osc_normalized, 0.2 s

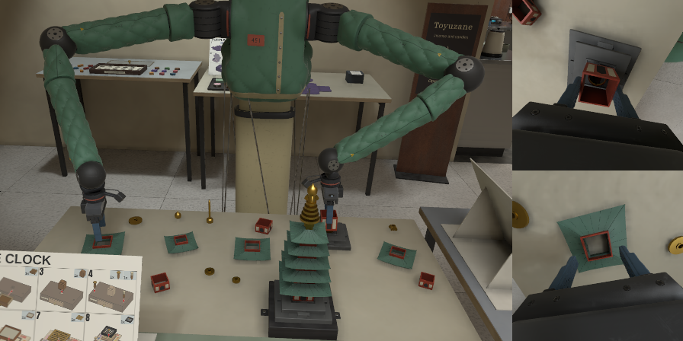R 636 -542 68, 0 0 -100, 98 20 0, 76. L 532 233 94, 5 5 -100, -100 3 -5, 56. Base. Camera 1816 -13 889, -90 -1 -44, -2 100 3

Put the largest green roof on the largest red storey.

[0.005, 0.001, -0.050, 0.000, 0.000, 0.000, -0.38, 0.002, 0.001, -0.002, 0.000, 0.000, 0.000, 0.20, 0.000, 0.000, 0.000]
